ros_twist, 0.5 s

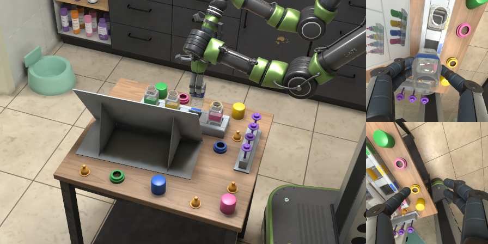R 583 -221 200, 0 0 -100, -50 -87 0, 63, tips 0 -41 145, 12 39 146, -12 39 146. L 610 0 185, -1 3 -100, -14 -99 -2, 42, tips 0 29 145, 12 -30 147, -12 -30 147. Base. Camera 578 1404 1299, 4 -74 -68, -99 -10 4

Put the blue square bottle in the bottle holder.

right_twist: {linear: {x: 0.000, y: 0.000, z: 0.000}, angular: {x: 0.00, y: 0.00, z: 0.00}}
right_gripper: {position: 0.063}
right_thumb: {thumb_x: 0.000, thumb_y: 0.000, thumb_z: 0.000}
right_index: {index_x: 0.000, index_y: 0.000, index_z: 0.000}
right_middle: {middle_x: 0.000, middle_y: 0.000, middle_z: 0.000}
left_twist: {linear: {x: 0.007, y: -0.010, z: -0.075}, angular: {x: -0.01, y: 0.00, z: -0.08}}
left_gripper: {position: 0.027}
left_thumb: {thumb_x: 0.000, thumb_y: 0.000, thumb_z: 0.000}
left_index: {index_x: 0.000, index_y: 0.000, index_z: 0.000}
left_middle: {middle_x: 0.000, middle_y: 0.000, middle_z: 0.000}
cmd_vel: {linear: {x: 0.000, y: 0.000}, angular: {z: 0.000}}
